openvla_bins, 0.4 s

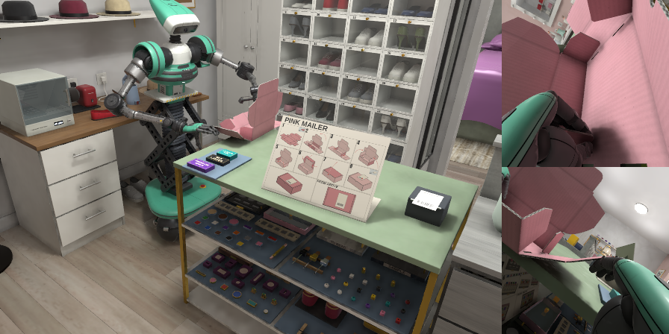R -211 -133 1944, 64 76 12, 70 -50 -51, 96, tips 15 -23 117, 21 115 118, 4 117 119, -13 118 115, -28 112 96. L 66 -229 2130, 33 93 17, 15 -23 96, 0, tips 10 -40 122, 17 -52 124, 4 -52 125, -13 -52 122, -29 -54 110. Base. Camera 1594, 3 -90 -44

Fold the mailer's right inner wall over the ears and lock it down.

154 76 142 131 131 142 255 128 128 128 128 128 128 128 128 128 128 128 128 128 128 128 128 128 128 128 128 128 0 128 128 128 128 128 128 128 128 128 128 128 128 128 128 128 128 128 128
